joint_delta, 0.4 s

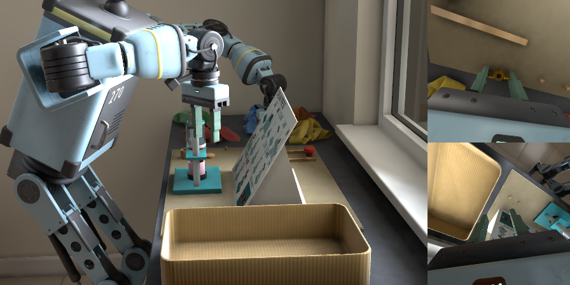R joints 137 67 -103 113 100 -93 -12, 447 -349 263, 0 0 -100, -84 55 0, 47. L joints 116 56 -120 90 -90 61 -37, 506 387 29, 0 0 -100, -95 -31 0, 43. Torso joints 418. Base. Camera 784 -1714 654, -22 93 -28, 98 22 -3

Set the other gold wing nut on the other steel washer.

L553510518602489560668490 B500500500
